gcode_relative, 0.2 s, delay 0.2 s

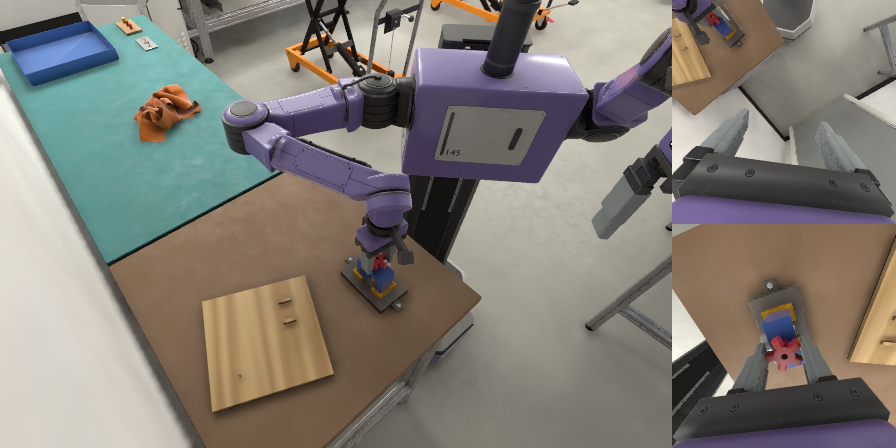R 361 -216 95, 0 0 -100, 63 -78 0, 46. L 530 63 460, 0 0 -100, 0 100 0, 94. Base. Camera 825 -265 787, -63 -6 -78, -10 100 1

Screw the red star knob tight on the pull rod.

T1 G91 G1 X0.0 Y0.0 Z0.0 A0.0 B0.0 C-15.0 S35.6
